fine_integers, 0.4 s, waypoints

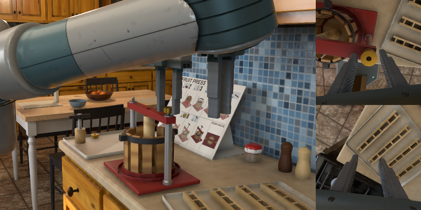R 503 -347 287, 0 0 -100, 92 39 0, 44. L 543 -81 242, 0 0 -100, 24 -97 0, 47. Base. Camera -26 -955 443, 51 84 -18, 85 -52 1
50347,-34729,28717,17333,26189,29,4396,54326,-8129,24196,-31185,-3787,1,4712,0,0,0

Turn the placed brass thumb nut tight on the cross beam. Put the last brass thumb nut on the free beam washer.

50345,-34736,28730,17330,26186,13,4396,54377,-8078,25717,-31170,-3925,4,4412,7,0,1
